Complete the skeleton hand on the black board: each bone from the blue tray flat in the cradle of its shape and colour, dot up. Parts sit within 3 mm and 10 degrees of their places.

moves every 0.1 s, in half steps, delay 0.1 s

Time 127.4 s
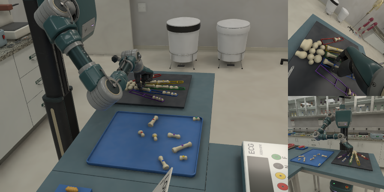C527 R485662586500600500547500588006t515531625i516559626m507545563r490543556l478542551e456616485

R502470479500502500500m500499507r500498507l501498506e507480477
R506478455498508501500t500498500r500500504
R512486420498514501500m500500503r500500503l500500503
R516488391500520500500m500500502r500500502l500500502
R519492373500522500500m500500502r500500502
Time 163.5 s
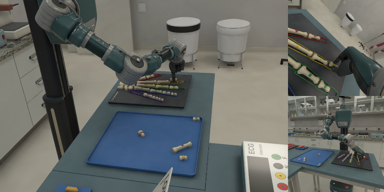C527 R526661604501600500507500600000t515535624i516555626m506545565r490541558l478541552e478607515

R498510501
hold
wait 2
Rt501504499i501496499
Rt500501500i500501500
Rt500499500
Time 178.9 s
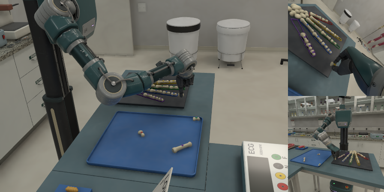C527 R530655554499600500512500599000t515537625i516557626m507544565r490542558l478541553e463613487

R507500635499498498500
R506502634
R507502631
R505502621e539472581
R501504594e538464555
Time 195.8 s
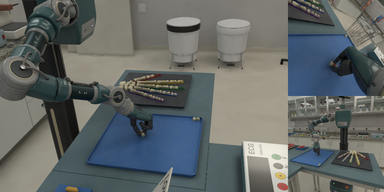C527 R486666494501600500591499541000t515535625i516558626m506543574r490540566l479539560e405579442

Rt500506498m500500497r500500497l501500497
R496500502t501507498i501492498m500500497l501500497
R496486502i501493498m500500497r500500497l501500497
R498470505m500500497r500500497
R502460523500494500500m500500497l500500498
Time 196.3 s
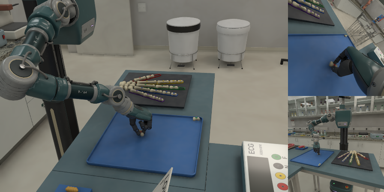C527 R486664494500600500591500541000t515535624i516555626m506544570r490540562l479539556e404578442

R505464548500484500500m500500497r500500497l500500498
R512470583500472500500
R514474612500464500500m500500497l500501499
R516482631500458500500r499501499l500501499e573564524
R517488637500456500500e587568535
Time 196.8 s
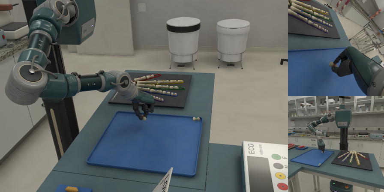C527 R488656513500600500581500559000t515535624i516555626m506544566r491540559l479540553e411583443

R517494637500454500500e595568544
R514496636500454500500m500501499r500501499l500501499
R514498636500456500500
R517498637502456499500
R517498637502456499500
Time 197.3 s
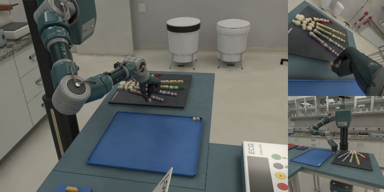C527 R493655544500600499554501584000t515535624i516555626m506545564r490541558l478541552e436601456

R516498636500454500500
R514500636500454500500
R515500638502456499500
R514498636502456499500
R516498636502456499500
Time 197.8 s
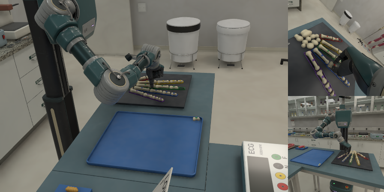C527 R499655583500600500512500599000t515535624i516555626m506545564r490542558l478541552e463608481

R516500636500456500500
R516500636500456500500e561476642
R514502632502458499500e555458640
R516502620501460497500e537460637
R511504592501470497500e515476614
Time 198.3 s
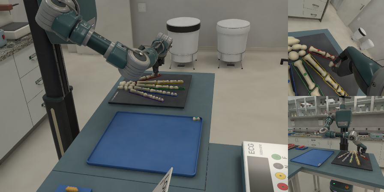C527 R504656617499600500473500596000t515535624i516555626m506545564r490542558l478541552e481604516

R504504562502480499500e500490581
R503510530502490499500e497496541
R502514508
R501512497
hold
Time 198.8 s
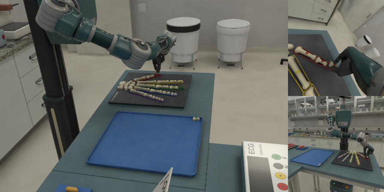C527 R506658629500600500460500592000t515535624i516555626m506545564r490542558l478541552e483600535

R497500499
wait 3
R497498499
R497498497
hold
hold
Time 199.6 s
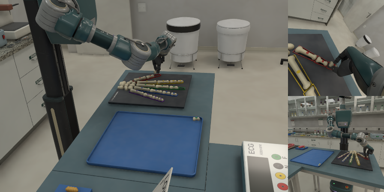C527 R505659628500600500460500592000t515535624i516555626m506545564r490542558l478541552e483601535

hold
R499504503
R500510504500498500500
R499514503
R498516501500498500500
R497514499
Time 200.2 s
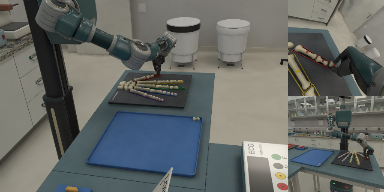C527 R506660629500600500460500592000t515535624i516555626m506545564r490542558l478541552e482601536

R497510499
hold
hold
Rt501503499i501497499
Rt500499500i500499500
Ri500501500
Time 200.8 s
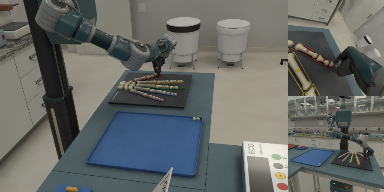C527 R506662629500600500459500591001t515534624i516556626m506545564r490542558l478541552e481602537

R498500501t500499500i500502500
Rt500498500i499503500
R498498501t500497500i499504500
R497484499t500491500i498513500m500500502r500500502l500499502
R500468496t500490500i499517499m500497504r500500504l500500503
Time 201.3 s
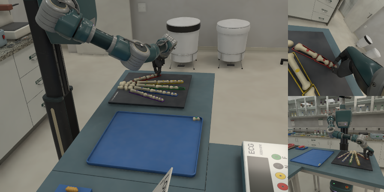C527 R506662629500600500459500591004t515531624i516557626m506545564r490542558l478541552e481602537

R506468480499510498500t500493500i499511499m500498505r500499503l500499503
R511478457499524498500t500498500i500504500m500500503r500500502
R521486422500542500500m500501506r500500502l501498503
R531488395501556502500m500501504r500500502l501498503
R537492380500564500500i500499500m500500502r500500502l501499503
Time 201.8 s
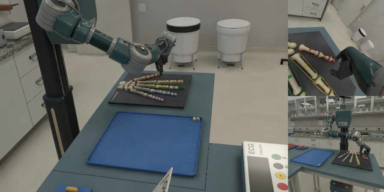C527 R508656621501600500474501597019t515523624i515571625m506543570r490541562l478540556e483601524

R537494375500568500500m500500502r500500502e474500371
R537496375500570500500r500500502l500500501
R538500377498570501500l500500501
R539502379499570503500r500499501
R541500378500570500500r500499501
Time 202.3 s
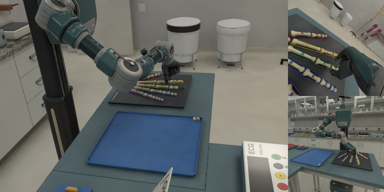C527 R518655588501600500534500594019t515523624i515571626m506543574r490541565l479539559e475603492

R540502376498570501500
R538502377498570501500
R539502379498570501500
R541502378498570501500
R541502378498570501500e462500465
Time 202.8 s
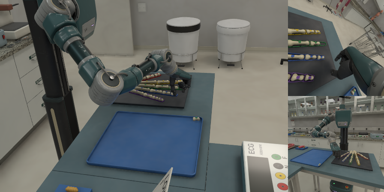C527 R528655555500600500583500556019t515523624i515571626m506543574r490540566l479539559e460605474

R541504378498570501500e470500472
R539508383497566499500e476502480
R534512392498562501500
R528514417498548501500
R519518445498532501500
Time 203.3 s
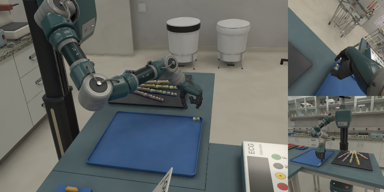C527 R539657521499600500600501495019t515523624i515571626m506543574r490540566l479539559e451606468

R508520474497516499500
R502516495499506498500
R497510503
hold
hold
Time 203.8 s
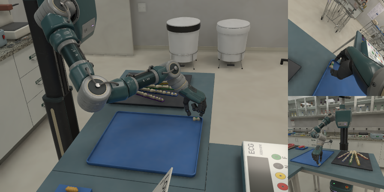C527 R541661516500600500599500484019t515523624i515571626m506543574r490540566l479539559e450608469

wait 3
R498498505
hold
hold
R499500503
hold
R499500503
R499504503
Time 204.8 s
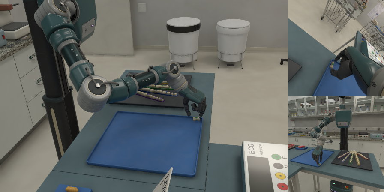C527 R541661516500600500599500484019t515523624i515571626m506543574r490540566l479539559e450608469

R499508503
R499512503
R501510502
R501510502
R496508502
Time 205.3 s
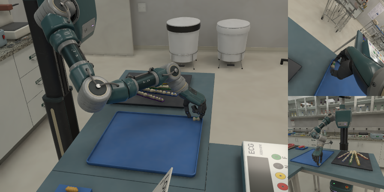C527 R541663516500600500599500484019t515523624i515571626m506543574r490540566l479539559e450609470

R492506502
R492504502
R495504503
R497504503
R499504503
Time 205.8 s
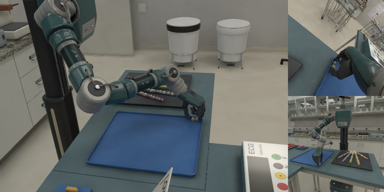C527 R540665516500600500599500484019t515523624i515571625m506543574r490540566l479539559e449609470

R501504502
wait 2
R496502502t500502500i500498500
Rt500505500i500495500
hold
Rt500504500i500495500
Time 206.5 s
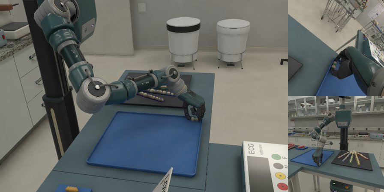C527 R540666516500600500599500484016t515525624i515569625m506543574r490540566l479539559e449610470

Rt500502499i500497499
Rt501506498i501492498m500500497r500501498l500501498
Rr500500497l501500497
Rt500507499m500500497l501501497
Rt500506499m500500497r500500497l501501497
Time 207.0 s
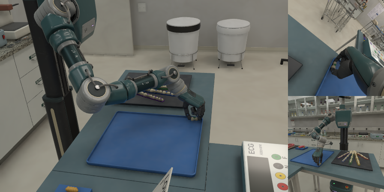C527 R540666516500600500599500484012t515527624i515567625m507543572r490541564l479539558e449610470

Rm500500497r500500497l500500498
R496496502m500500497l500500498
R496490500m500500497r500500497l500500498
R491486491
R487488482m500500497r500501498l500501498
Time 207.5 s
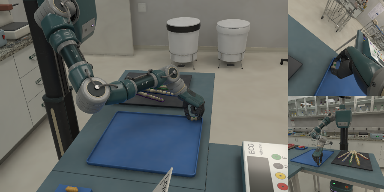C527 R540665516500600500599500484012t515528624i515566625m507543567r490540560l479540554e449609469

R485496476
R486502478
R491508489m500501499r499501499l500501500
R496510495
R498508501
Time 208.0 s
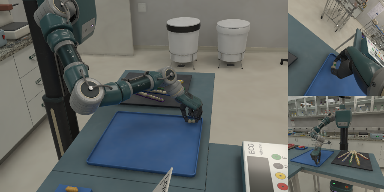C527 R537665511500600500599500484013t515528624i515566625m507544564r490541558l478541552e445608466

R499504503
R499502503
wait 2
Rt500503499i500497499
Rt500501500i500501500
Rt500499500
Rt500499500i500502500
Rt500498500i500503500
R499498503t500497500i500504500e505492496
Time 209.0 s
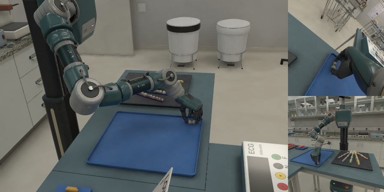C527 R537666511500600500599500484015t515526624i515567625m507544564r490542558l478541552e445608466

R499484503t500495500i500507501m500499504r500500502l500500502
R499470503500496500500t500495500i500507501m500500506r500500504
R499464503500484500500t500497500i500503500m500499507r500499503l501497504
R498468501500468500500m499500506r500500502l500499503
R498474501500444500500i500499500r500500502l500500503
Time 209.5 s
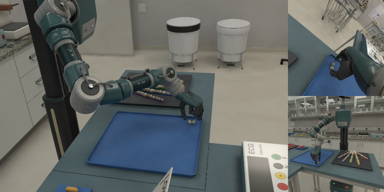C527 R537661511500600500599500489024t515520624i515574626m507544570r490541561l478541555e446605464

R498480501500426500500r500500502l500500503
R499486503500418500500m500500501r500500502e512442468
R499490503502420499500r500500502e522442477
R500494500502422499500r500500502
R500498500502424499500l501500501
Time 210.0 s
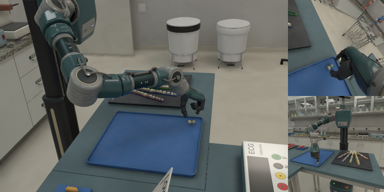C527 R537657511499600499588501548024t515520624i515574626m506543573r490541564l478539559e448593456

R501500502502424499500
R500504504502420499500r500499501
R500506504502420499500
R498508505500436500500
R497510503500458500500
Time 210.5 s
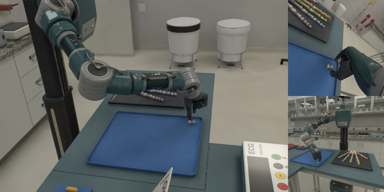C527 R537658511500600500537500593023t515520624i515574626m506543574r490540566l479539560e456591461

R496514502500478500500
R498516501
R498510501
hold
hold
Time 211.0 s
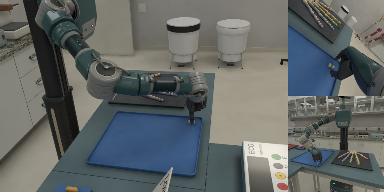C527 R537661511500600500517500598023t515520624i515574626m506543574r490540566l479539560e460593465

R498514501t500503500i500496500
R496526502t500505500i500494500
R497526503i500494500
R499516503t500504500i500494500
Rt500503500i500494500
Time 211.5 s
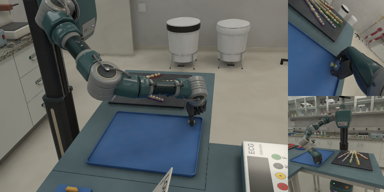C527 R537665511500600500518500598016t515524624i515568626m506543574r490540566l479539560e460595466

Rt500503500i500494500
Rt500504500i500493499
Rt500504500i501493499
Rt500504500i501493500
R496502502t500504500
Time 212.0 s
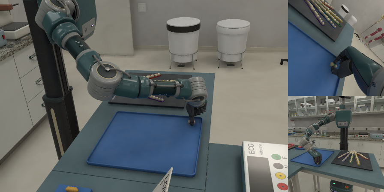C527 R537666511500600500518500598007t515529624i516560625m506543574r490540566l479539560e460596467

Rt500504500i500495500
Rt500504500i501493499
Rt500504500i501493499
Rt500501500i501496500
Rt501504499i501495498r500500499l500500499
